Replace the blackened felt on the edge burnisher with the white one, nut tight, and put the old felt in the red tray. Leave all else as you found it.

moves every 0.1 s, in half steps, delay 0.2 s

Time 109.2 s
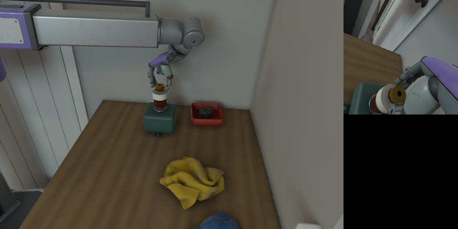C535 R494603445501600500418501557036t515522622i524573623m506573623r491531579l482532570e493551427

R498496500500512500500t500507500i500492500m500493500
R498498500500528500500t500507500i500492500m500490500
R498498498500550500500m500495500
R498498498500572500500t501500500m500498500
R498498498500592500500t502506498i499494499m500498499r500500498
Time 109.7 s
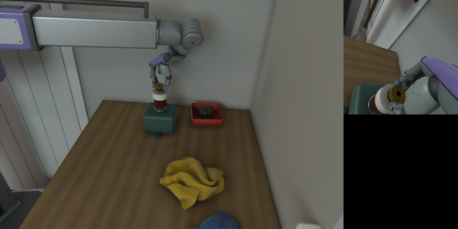C535 R494603445500600500426500568026t514526623i524567623m506566623r491531579l482532570e492551426

R498498498500606500500t503512497i498491499m500495498r500499496l501500497
R498498498500610498500t503516495i498490498m500494497l501499496
R496498498502612498500r500499496l502499496
R496498498502612498500r500499496l501499496
R496498498500610498500r500499496l501500496
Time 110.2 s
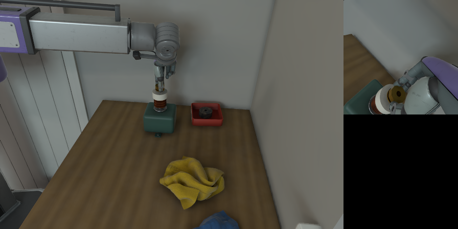C535 R494604445499600499501501600024t514527622i524566623m506565622r492531576l483531567e475551415

R496498500500610498500r500499496l501499496
R496498500500610498500r500499496l501500496
R496498500500612498500r500499496l501500497
R496498500498610498500
R496498500498610498500t505514496r500499496l500500498
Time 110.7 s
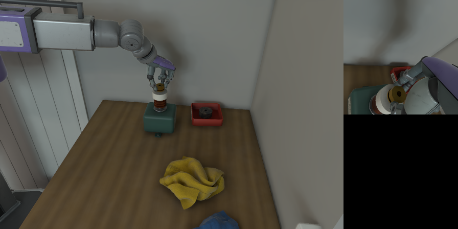C535 R494604445499600501583501556024t513527622i524566623m506566622r492529570l484530560e451551420

R498498500498612498500
R498498500498612498500r500500496
R498498502498610500500
R498498502498612500500
R498498502496610500500r500500497l500501500
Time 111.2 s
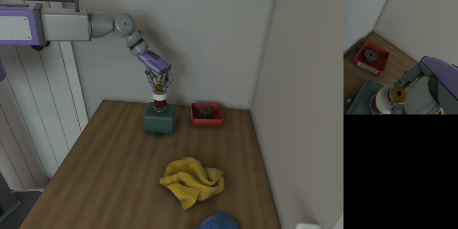C535 R494604445500600501594501465024t514527622i524566623m506566622r492528566l483530557e442551439

R500498502496612500500
R500498500498612502500
R500498500498612502500
R500498500498612502500
R500496500498612502500
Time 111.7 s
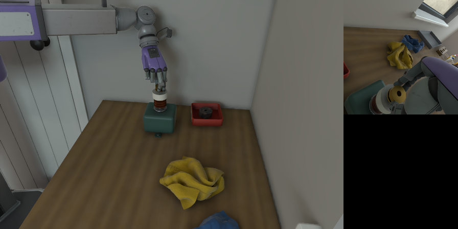C535 R493604445501600501525501403024t514527622i524566623m506566622r492528564l483531557e457551459

R500496500498588502500
R500496500500548502500
hold
R500496500500502502500
hold
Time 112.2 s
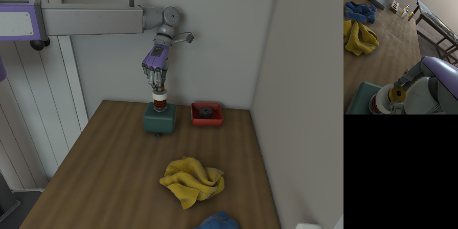C535 R493604445501600500458500409024t514527622i524566623m506566622r492528564l483531557e478551462

Rt503511497i499492498m500496499
R500496498500492500500t501504499i500497499m500498499r500500499
R500496498500480500500t500499500i500501500m500501500r500500499l499500500
R500496498500460500500r499500500l500500499
R500498500500440500500t500499500m500501500r499500500l501500500
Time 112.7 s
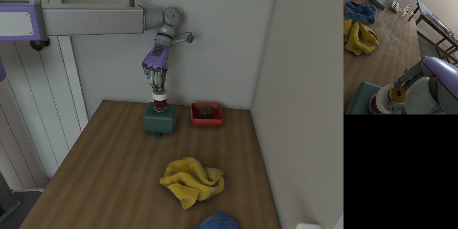C535 R494604445500600500460500408025t514527622i525567623m506566622r492528564l483531557e478551462

R498498500500418500500t500499500i500501500m500501500r500500501l501500500
R498498500500400498500t500497500i500503500m500503500r501500500
R498498498500392498500t501495500i499507500m500506500r500500503l500500502
R498498498500390498500t501497500i499505499m500506500r500501506l500500508
R498498498502390500500i500502499m500503500l500499508
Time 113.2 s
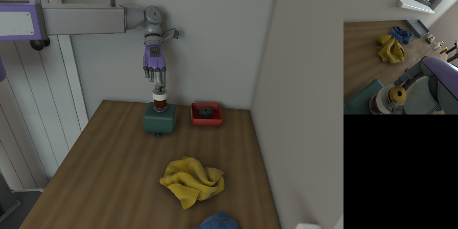C535 R494604445500600500525500403031t514524622i524570623m506570623r492528565l483531556e463551461

R498498498502388500500m500500501l500500506
R496498498502390498500i500499500m500499500r499501503l500500505
R496498498502392498500r499501503l500500504
R498498498502390498500r499501503l500500504
R500498496502390498500r500501503l500501502
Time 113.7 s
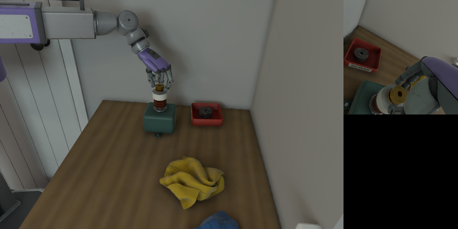C535 R494604445499600499594501465037t515522622i524573623m506574623r492530573l482531565e444551445

R500498496504390500500r500501503l500501502
R500498496504390500500l500501502
R500498498504390500500l500501502
R500498500504390500500l500501502
R500498500502390502500
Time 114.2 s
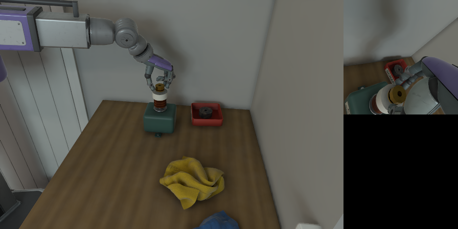C535 R494604445500600499583501556036t515522622i524573623m506573623r491531578l482531569e446551424

R500496498502388502500
R498496498502388504500
R498496498502388504500
R498496500502390504500
R498496500500390504500
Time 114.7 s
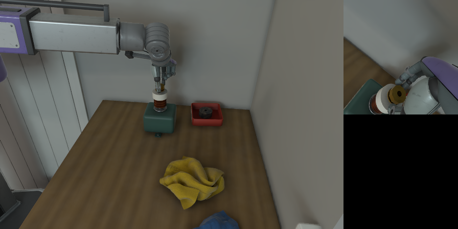C535 R494604445501600499502501600036t515522622i524573623m506573623r491531578l482532570e468551415

R498496500500388502500
R500496498500394502500
R500496498500432504500
R498496498498472504500
hold
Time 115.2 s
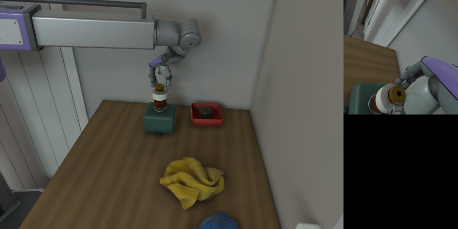C535 R494604445502600501422501562036t515522622i524573623m506573623r491531578l482532570e491551425

hold
R498498500
hold
hold
R498498500
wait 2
R496496500500508500500t500504500i500498500m500497500
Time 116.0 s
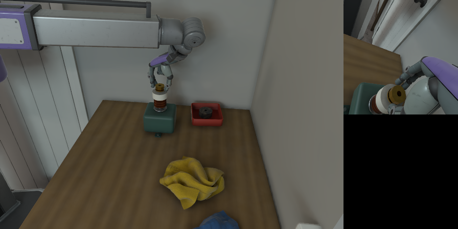C535 R494604445500600500418500558036t515522622i524573623m506573623r491531578l482532570e494551428

R496496500500518500500t500507500i500494500m500493500
R498496498500538500500t500510500i500491500m500491500
R498498498500560500500t501500500m500495500
R496498498502584500500t501498500i500499500m500495500
R496498498502600498500t502506498i499499499m500499499
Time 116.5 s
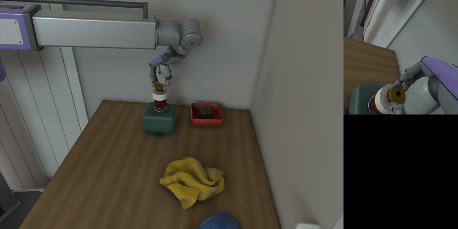C535 R494603445500600500430500572026t514526623i524567623m506566623r491531578l482532570e492551425

R496498498500608498500t502514496i499497499m500497498r500499496l501500498
R496498498500610500500t503519495i499494499m500496498l502499496
R496498498502612500500t503516496m500495498r500499496
R496496500500612498500r500499496l502500496
R496498500500612498500m500494498r500499496l501499496
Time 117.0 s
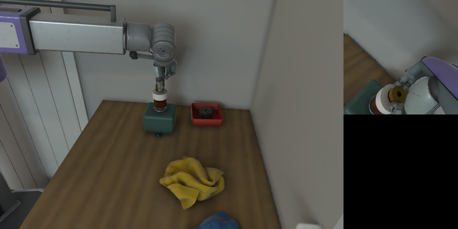C535 R494604445499600500510501599024t513527622i523566623m506566622r492531575l483531567e473551415

R496498500500610498500t504514496r500499496l501499496
R496498500500610498500r500499496l501499496
R496498502500612498500r500499496l501500497
R496498502498612498500r500499496l501500497
R496498502498610498500t505514496r500499496
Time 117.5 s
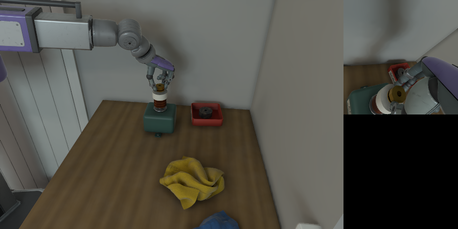C535 R494604445499600500587501548024t513527622i523566623m507566622r492529570l484530561e449551422

R496498502498610498500
R498498502498612498500i499493498r500500496l500501499
R498498502498612498500
R498498502498614500500
R498498502498612500500
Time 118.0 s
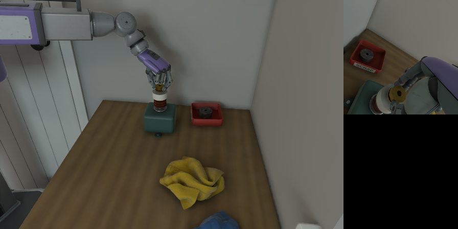C535 R494604445499600501590501457024t513528622i524567623m507567623r492528566l484530557e443551442

R500498502498612500500
R500498500498610500500
R500498500498612502500
R500496500500610502500
R500496500500604502500
